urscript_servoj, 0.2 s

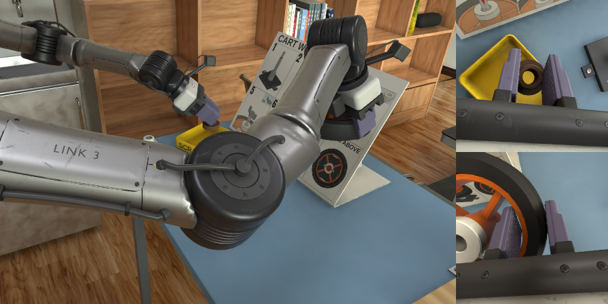R joints 71 29 -55 72 -130 84 32, 726 -246 233, 47 -1 -88, -1 -100 0, 31. L joints 58 38 -74 96 -143 45 38, 636 129 101, 67 -37 -64, -48 -88 0, 27. Torso joints 382. Base. Camera 187 -688 556, 45 73 -52, 86 -50 4
servoj([1.2458, 0.5104, -0.9622, 1.2509, -2.2695, 1.4684, 0.5623]) # right
rq_move(172) # right
servoj([1.0166, 0.6680, -1.2830, 1.6841, -2.4927, 0.7894, 0.6663]) # left
rq_move(182) # left
set_torso([0.382])
set_base([0.000, 0.000, 0.0000])

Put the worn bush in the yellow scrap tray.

servoj([1.2460, 0.5114, -0.9565, 1.2499, -2.2632, 1.4656, 0.5618]) # right
rq_move(255) # right
servoj([0.9923, 0.6905, -1.2797, 1.6542, -2.5000, 0.7498, 0.6491]) # left
rq_move(254) # left
set_base([0.000, 0.000, -0.0001])
